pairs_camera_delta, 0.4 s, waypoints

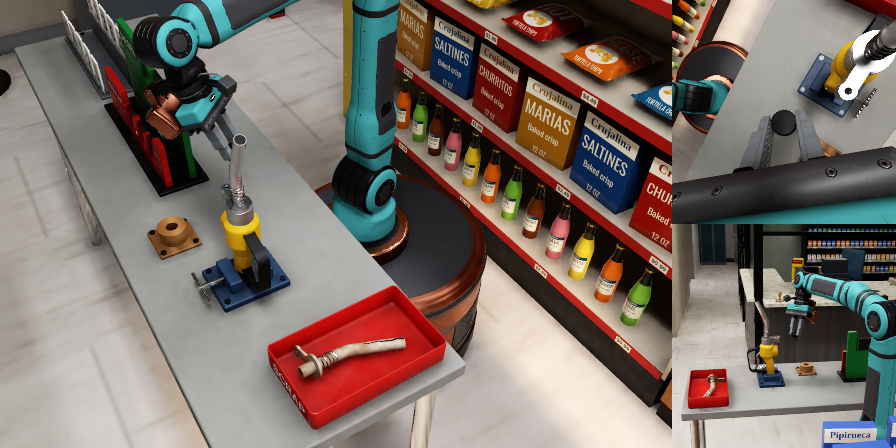R -194 -141 1256, 39 71 59, -28 70 -65, 26. Camera 1789, -1 -74 -68

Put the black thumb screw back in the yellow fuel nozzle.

position x=-3 y=+23 z=-73 rotation rx=-7.8 ry=+1.2 rz=-17.9 grip=-26
